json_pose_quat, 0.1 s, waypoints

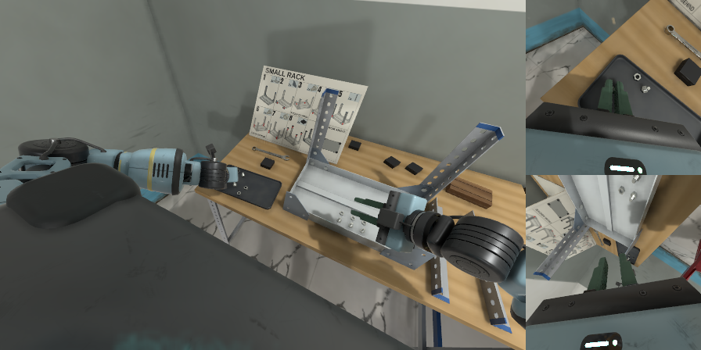R 471 -51 163, 41 70 -58, -75 -10 -66, 22. L 487 386 28, 56 34 -76, 52 -85 1, 6. Base. Head 28 49. Camera 133 37 575, 58 31 -75, 47 -88 0
{"right": {"position": [0.471, -0.051, 0.163], "rotation": [0.457, -0.743, 0.489, 0.022], "gripper": 0.022}, "left": {"position": [0.487, 0.386, 0.028], "rotation": [0.090, -0.901, -0.257, -0.337], "gripper": 0.006}, "base": [0.000, 0.000, 0.000], "head": [0.494, 0.850]}

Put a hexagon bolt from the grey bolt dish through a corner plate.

{"right": {"position": [0.473, -0.048, 0.153], "rotation": [0.455, -0.742, 0.492, 0.021]}, "left": {"position": [0.487, 0.380, 0.047], "rotation": [0.090, -0.902, -0.257, -0.336], "gripper": 0.000}, "head": [0.487, 0.850]}
